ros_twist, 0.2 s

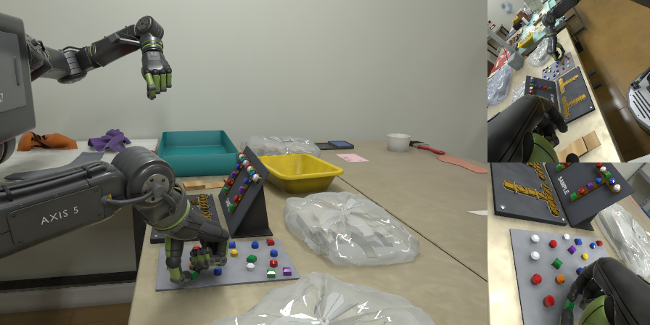R 430 -253 766, 0 0 -100, 69 72 0, 2, tips 18 33 106, 18 58 108, 7 44 69, -10 41 62, -22 40 56. L 342 337 998, 0 0 -100, -17 99 1, 17, tips 17 -25 106, 17 -70 108, 6 -44 74, -10 -40 66, -21 -39 59. Base. Camera 420 -847 1098, 15 96 -23, 99 -15 0

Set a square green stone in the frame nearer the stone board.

right_twist: {linear: {x: -0.011, y: 0.051, z: 0.062}, angular: {x: 0.00, y: 0.01, z: 0.26}}
right_gripper: {position: 0.000}
right_thumb: {thumb_x: 0.000, thumb_y: 0.000, thumb_z: 0.000}
right_index: {index_x: 0.000, index_y: 0.000, index_z: 0.000}
right_middle: {middle_x: 0.000, middle_y: 0.000, middle_z: 0.000}
right_ring: {ring_x: 0.000, ring_y: 0.000, ring_z: 0.000}
right_little: {little_x: 0.000, little_y: 0.000, little_z: 0.000}
left_twist: {linear: {x: 0.000, y: 0.000, z: 0.000}, angular: {x: 0.00, y: 0.00, z: 0.00}}
left_gripper: {position: 0.017}
left_thumb: {thumb_x: 0.000, thumb_y: 0.000, thumb_z: 0.000}
left_index: {index_x: 0.000, index_y: 0.000, index_z: 0.000}
left_middle: {middle_x: 0.000, middle_y: 0.000, middle_z: 0.000}
left_ring: {ring_x: 0.000, ring_y: 0.000, ring_z: 0.000}
left_little: {little_x: 0.000, little_y: 0.000, little_z: 0.000}
cmd_vel: {linear: {x: 0.000, y: 0.000}, angular: {z: 0.00}}
